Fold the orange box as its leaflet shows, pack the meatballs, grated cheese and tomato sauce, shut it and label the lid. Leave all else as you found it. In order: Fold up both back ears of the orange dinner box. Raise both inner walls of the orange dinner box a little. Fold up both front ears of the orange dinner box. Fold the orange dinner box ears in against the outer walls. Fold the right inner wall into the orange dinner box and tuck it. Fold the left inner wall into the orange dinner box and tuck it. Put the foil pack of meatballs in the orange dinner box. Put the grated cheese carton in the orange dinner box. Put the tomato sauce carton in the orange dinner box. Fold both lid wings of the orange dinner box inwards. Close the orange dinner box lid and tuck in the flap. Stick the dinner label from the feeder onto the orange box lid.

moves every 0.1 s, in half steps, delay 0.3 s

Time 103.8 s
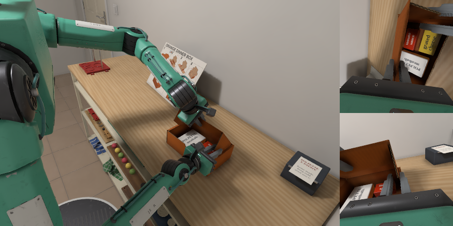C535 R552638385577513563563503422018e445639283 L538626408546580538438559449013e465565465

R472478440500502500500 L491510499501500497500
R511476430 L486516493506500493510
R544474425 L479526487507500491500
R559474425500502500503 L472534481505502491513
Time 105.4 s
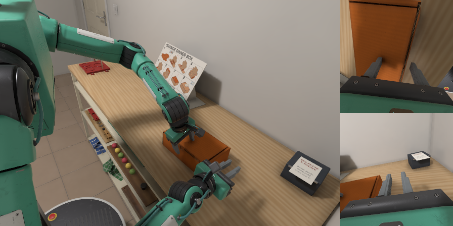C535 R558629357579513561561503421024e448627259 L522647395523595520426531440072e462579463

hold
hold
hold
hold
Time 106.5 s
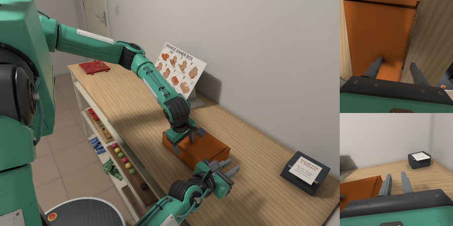C535 R558629357579512561561503421024e448627259 L522648395522596518426528439072e461580463

R548504495463496479500 L496468502
R566506496446494471503 L497448503498500501494
R580506494435492465500 L497434512496500502500
R586508492430492463500 L498430527493500503483
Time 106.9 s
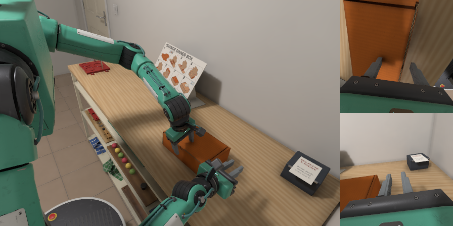C535 R562630357579514560561491422024e451626258 L521646395521596517426527439071e461580464

R587508489429492461500 L499436548486500504500
R587508491426492460500 L500446567482502503478
R586508492427492461500 L500476582477502503500e455496578
R585506490430494463500 L501506589474502505480e445510575
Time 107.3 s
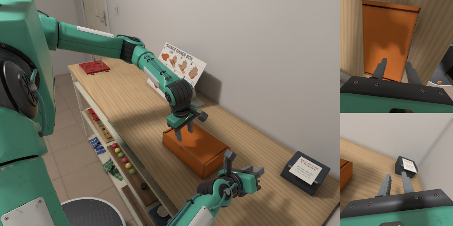C535 R580632355580522556556441442027e470615256 L521633398519597513425523438048e461575468

R580504490432494464503 L501520589475502506500
R573504493440494467500 L500520582476502506494
R554502494455494476500 L500514561482500503500
R531500496472496486500 L499510538489500500500
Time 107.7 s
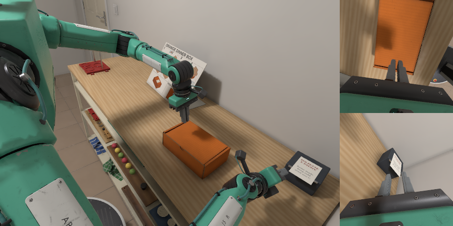C535 R602634353585526546532406493028e490603262 L522630419515599493423508436005e448575489

R514498496487500495500 L498502516496500500500
L496500506
R496498502500500500500
hold
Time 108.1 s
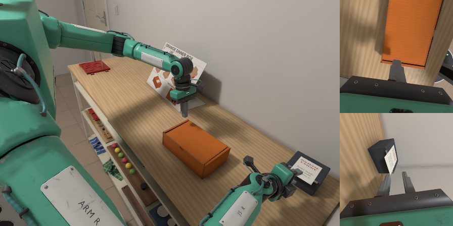C535 R610635352587525543520403516030e495600265 L523633428514598484423501436000e442577494

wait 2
L498498501
R501500502
R504506505
R514516512
R523528518500498500500
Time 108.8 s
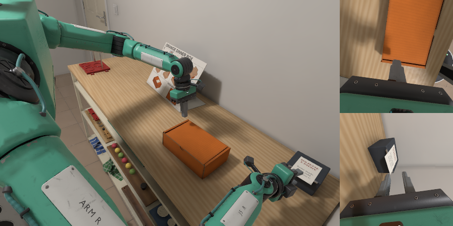C535 R610635352587526542520404517030e496600266 L523633428514598484423500436000e442577494

R530534524
R532530523
R527522523500500500495
R523510523
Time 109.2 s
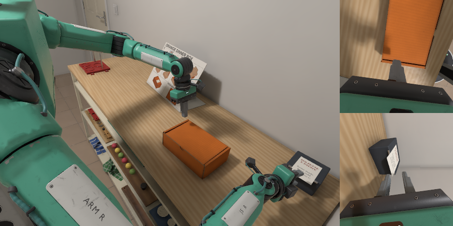C535 R614639354587526543520404517030e497603271 L523633428514598484423500436000e442577494

R519502520499500498494
R513500514
R506500508500500500500
hold
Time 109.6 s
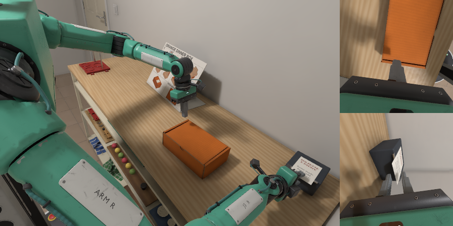C535 R621644359586526544520404517025e500607282 L523633428514598484423500436000e442577494

hold
R496496502500500500476
hold
R498496501
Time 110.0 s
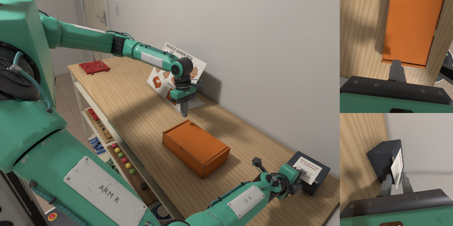C535 R623645361586525544520403517024e501607285 L523633428514598484423500436000e442577494

hold
hold
hold
R495496498
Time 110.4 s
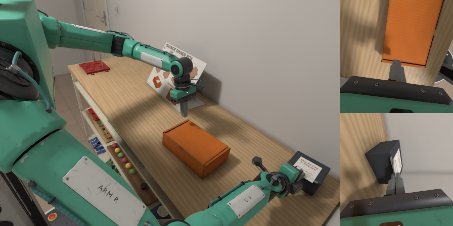C535 R623644361587525544519403516000e501607285 L523633428514598484423501436000e442577494

R491482495
R488458492
R483434490e521448456
R476422495e522442454
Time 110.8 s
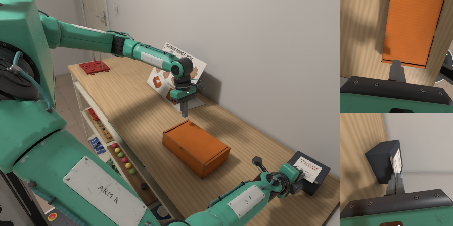C535 R623644361586525544520403517000e501607285 L523633428514598484423500436000e442577494

R469426509e517448462
R451442532e508468477
R431460553500500500500e501490493
R418470568e499504503
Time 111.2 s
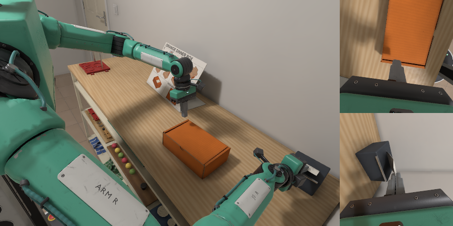C535 R618628360586525543520403517000e504595273 L523633428514598484423501436000e442578494

R411474572e498512512
R408480570e496520517
R407484563500502500500e495524519
R404490556e494526518
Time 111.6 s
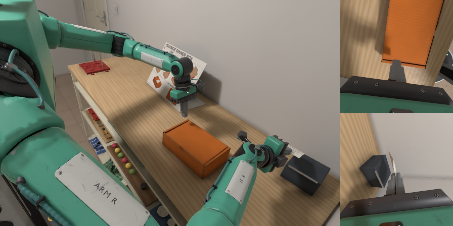C535 R605622371586526543520404517000e504593271 L523633428514598484423500436000e442577494

R401496549e490528517
R396504542e485530515
R393508535e482534514
R392514526e479536511
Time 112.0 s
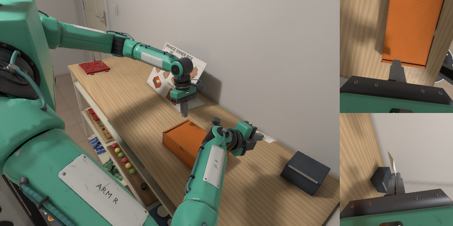C535 R585620384587526542520404517000e503598274 L523633428514598484423500436000e442578494

R389518521499502498500e474538511
R387518520e471540514
R387520520e470544517
R392520518e468544518
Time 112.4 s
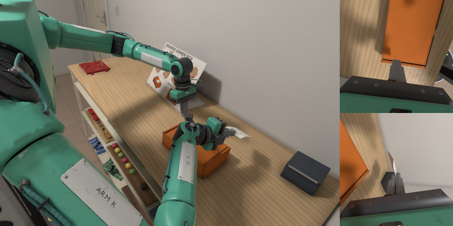C535 R562622391587526542520404517000e499605276 L523633428514598484423500436000e442578494

R401520518e469540520
R423514513e476530519
R451508508
R476502504
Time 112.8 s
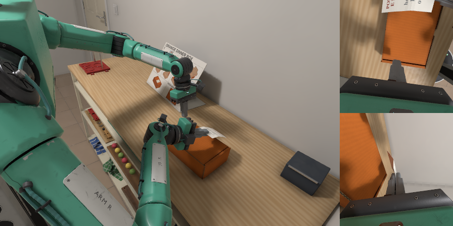C535 R538627395587525541520403517000e492613278 L523633428514598484423500436000e442578494

R492500501
hold
hold
hold
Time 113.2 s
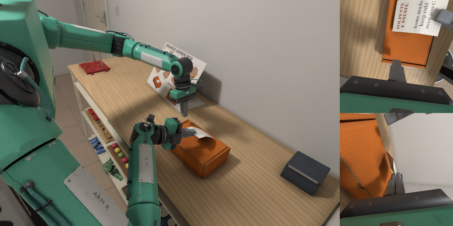C535 R529629397587525541520403517000e488618281 L523633428514598484423500436000e442577494

hold
R499508498 L507498491503500501500
R499520498 L517500480504500505500
R497532497 L537502458508500508500
R493536494 L552502443512500508500
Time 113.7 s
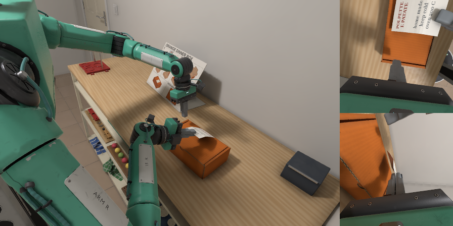C535 R530629396587525541520403517000e488618281 L523633428514598484423500436000e442577494

R492538491 L562502432515500511500
R490534491 L565504429515500511500e577478380
R489526494 L558510436513500510500e562480385
R491516495 L544518451509500507500
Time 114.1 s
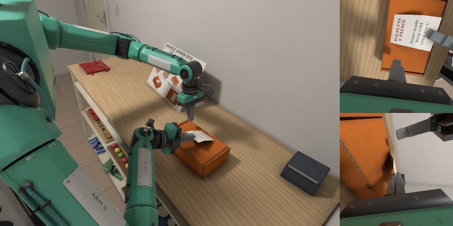C535 R529635396587525541520403517000e486620280 L530634420509599490423500436000e452576483

R493506499 L523534473506500504500
L507546491
L499540503
L499530503
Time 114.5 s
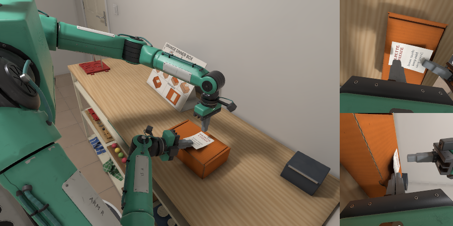C535 R528641394587525542520403517000e483621279 L543636407501600499423500436000e465573459

L496518502
R498498501 L496516502
hold
hold
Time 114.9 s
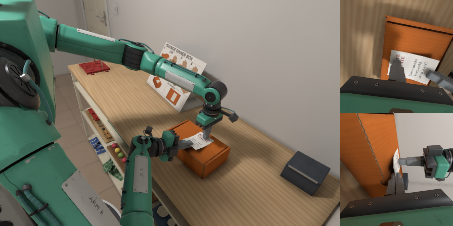C535 R528642394588525541520403517000e483621279 L544645405500600500423500436000e466577454

hold
R498492501500500500514
R496484500
R488484492
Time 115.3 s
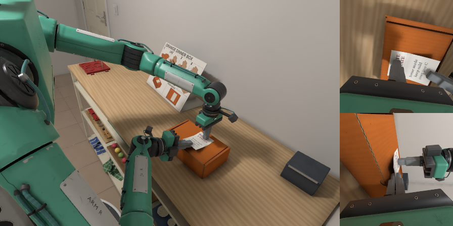C535 R528642394587525541520403516000e483621279 L544645405501600500423501436000e465577454

R477486482499500498506e501492482 L496512502
R467484473 L496504502
R461480469500500500504 L496492500500500500510
R464480472 L485480491500500500509
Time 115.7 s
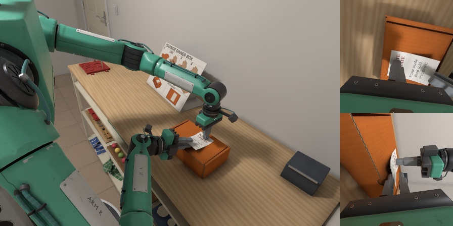C535 R527640394587525542520403516014e483621278 L544645405501600500423501436000e466577454

R472480481 L473470483500500500516
R483488492 L459474470e497492514
R493496499 L452486464500500500518e497498512
L458504468
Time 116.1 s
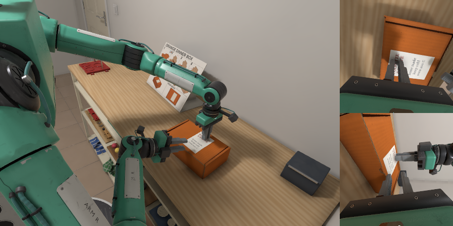C535 R520636387587525542520403516024e481619272 L544643405500600501423501436010e465576455

L471520478
L484526487
L492526497
L496520502
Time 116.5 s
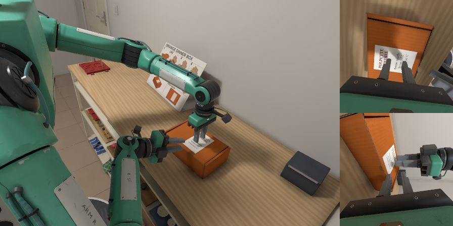C535 R518635386587525541520403516024e481619271 L535641397501600501423501436028e464577458

L496514502
hold
hold
hold
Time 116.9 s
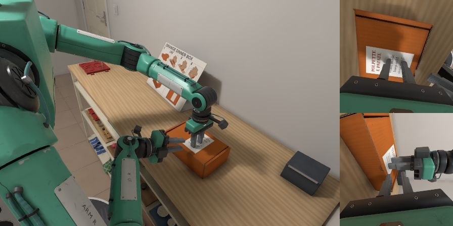C535 R518635386587525541520403516024e481619271 L533645396501600501423501436028e464579457

hold
hold
R501500502
hold
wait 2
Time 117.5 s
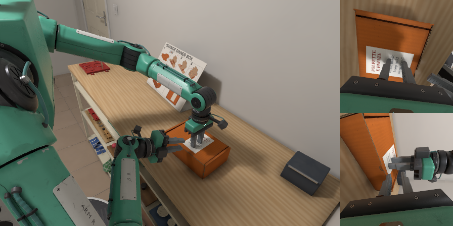C535 R518635386587525541520403516024e481619271 L533645396502600501423502436028e464579457

Re490504498
Re468520496
R498498501e446534497
Re438538498
Re435536501
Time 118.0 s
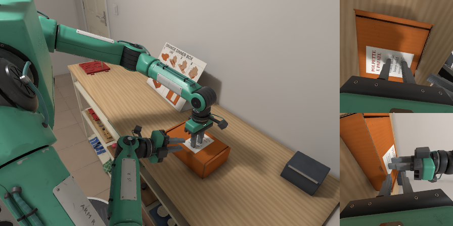C535 R518635386587525542520403516024e480619271 L533645396502600501423502436028e464579457

Re434534504
Re430534508
Re439530509
hold
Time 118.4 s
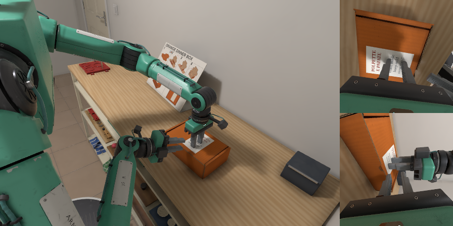C535 R518635386587525542520403516024e467627271 L533645396502600501423502436028e464579457

hold
hold
hold
R500498500500498500500 L496502502
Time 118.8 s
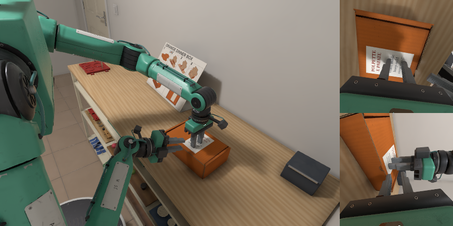C535 R518635386587525541520403516024e456632272 L533645396502600501423502436028e464579457

R499496498498496501503 L494488502
R498492496499494503500 L489464509498498501500
R495488493499494503511 L478444520497494499508
R496484491500492504500 L454444541498490496500e478478570
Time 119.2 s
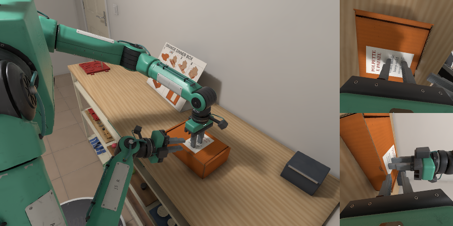C535 R518635386587525542520403516024e456632272 L533645396501600501423501436028e464579457

R498484490501488506511 L434454560498486494508e463484592
R499482487501486506500 L425462573498482494500
R500478485501484506510 L422464577498482494507
R502478484501484506500 L417462576498482494500
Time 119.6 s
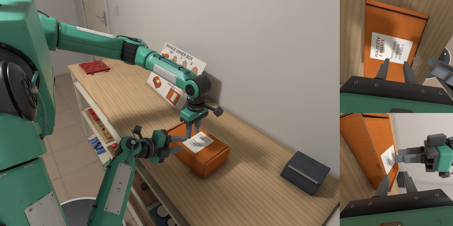C535 R518633384584528547522404518046e459629268 L527635402503600500427502432044e461575467

R501482487501488506500 L417462576499482494507
R498486490500490504500 L421464575499482494500
R497488493500492504500 L426466571498482494500e425484575
R498492494499494503500 L442474553498486496500
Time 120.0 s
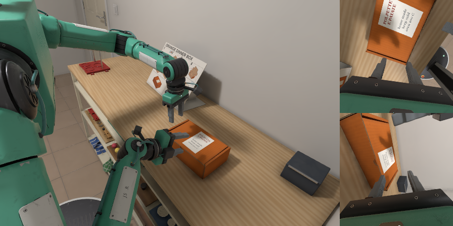C535 R519629381576532556525405520057e465621259 L511627419508600499437504423058e448574489

R499494498501496502503 L464484533499492498500
L483492516
R499500498500500500500 L493498505500498500503
hold
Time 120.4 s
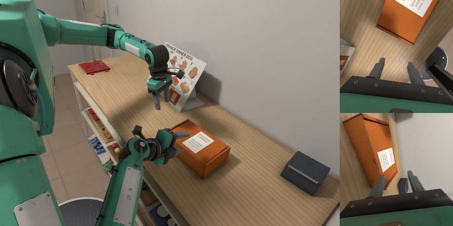C535 R519627380572534560526406522059e468615254 L497621432513599499446506416058e433571504

hold
hold
L498498501
R498498501
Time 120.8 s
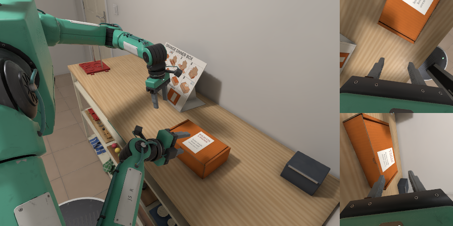C535 R519627380572534560526406522060e469614254 L496620433513599499447506415061e431571506

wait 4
R496498500
hold
hold
hold
R497482497
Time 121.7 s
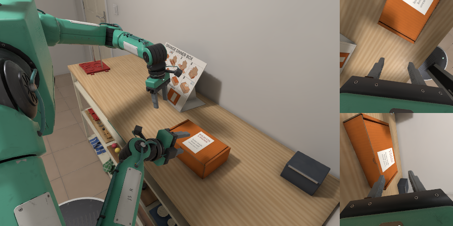C535 R519627380572534560526406522060e468614254 L496620433513599499447506415061e431571506

R494462496
R491434495
R491418493
R491428493
R492450497
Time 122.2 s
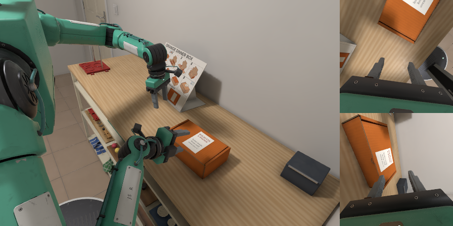C535 R518623379572534560526406522060e470613254 L496620433513599499447506415061e431571506

R496474500
hold
hold
hold
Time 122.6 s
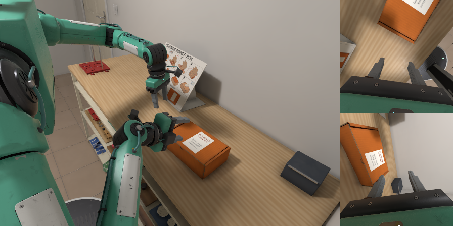C535 R517609378572534560527406522060e475610254 L496620433513599499447506415061e431571506

hold
hold
hold
R497498499
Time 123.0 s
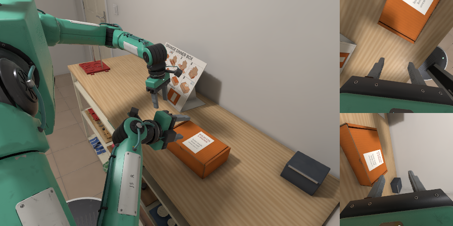C535 R517608378572534560526406522060e476609254 L496620433513599499447506415061e431571506

hold
hold
hold
hold
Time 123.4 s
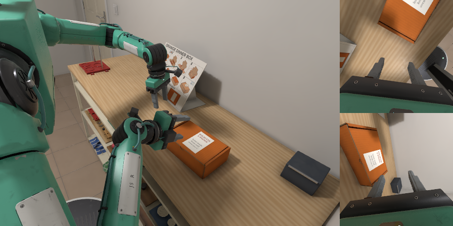C535 R517608378572534560526406522060e476609254 L496620433513599499447506415061e431571506

done
